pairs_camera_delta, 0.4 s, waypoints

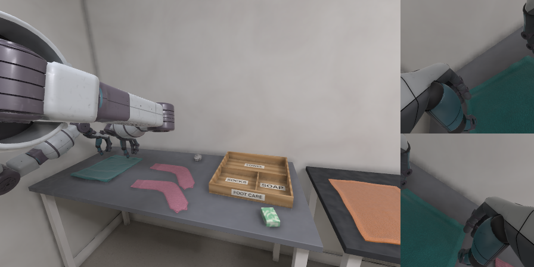R -468 133 1243, 5 94 34, 31 -34 89, 38, tips 21 29 153, 30 87 155, 6 87 154. L -677 124 1310, 4 94 33, -31 33 -89, 37, tips 22 -29 153, 30 -86 155, 6 -87 154. Base. Camera 558, -4 -96 -29

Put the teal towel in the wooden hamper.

R: position x=-19 y=-12 z=-63 rotation rx=+2.5 ry=+0.1 rz=-0.9 grip=+1 thumb thumb_x=+0 thumb_y=-1 thumb_z=+0 index index_x=+0 index_y=+0 index_z=+0 middle middle_x=+0 middle_y=+0 middle_z=+0 | L: position x=-19 y=-12 z=-62 rotation rx=+2.5 ry=+0.1 rz=-1.2 grip=+1 thumb thumb_x=+0 thumb_y=+0 thumb_z=+0 index index_x=+0 index_y=+0 index_z=+0 middle middle_x=+0 middle_y=+0 middle_z=+0 | base forward=+0 left=+0 turn_left=+0.0
